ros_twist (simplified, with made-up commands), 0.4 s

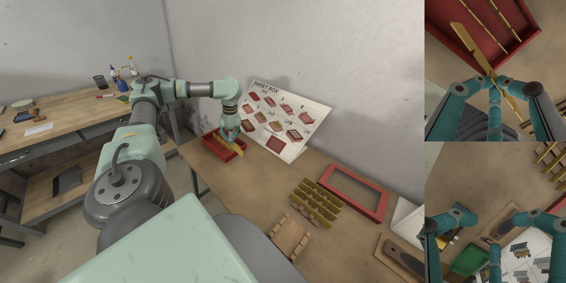R 461 -201 1040, 0 0 -100, 98 18 0, 53, tips 0 -35 136, 30 18 136, -30 17 136. L 440 394 964, 3 -10 -99, 98 -21 5, 3, tips 0 10 147, 8 -5 147, -7 -5 147. Base. Head 52 43. Camera 77 66 1412, 45 57 -69, 79 -62 0

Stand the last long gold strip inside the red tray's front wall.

right_twist: {linear: {x: 0.000, y: 0.001, z: 0.001}, angular: {x: 0.01, y: -0.01, z: 0.00}}
right_gripper: {position: 0.053}
right_thumb: {thumb_x: 0.000, thumb_y: 0.000, thumb_z: 0.000}
right_index: {index_x: 0.000, index_y: 0.000, index_z: 0.000}
right_middle: {middle_x: 0.000, middle_y: 0.000, middle_z: 0.000}
left_twist: {linear: {x: -0.003, y: 0.142, z: -0.086}, angular: {x: 0.15, y: 0.06, z: 0.37}}
left_gripper: {position: 0.000}
left_thumb: {thumb_x: 0.000, thumb_y: 0.000, thumb_z: 0.000}
left_index: {index_x: 0.000, index_y: 0.000, index_z: 0.000}
left_middle: {middle_x: 0.000, middle_y: 0.000, middle_z: 0.000}
cmd_vel: {linear: {x: 0.000, y: 0.000}, angular: {z: 0.000}}
head: {pan: 0.00, tilt: 0.00}
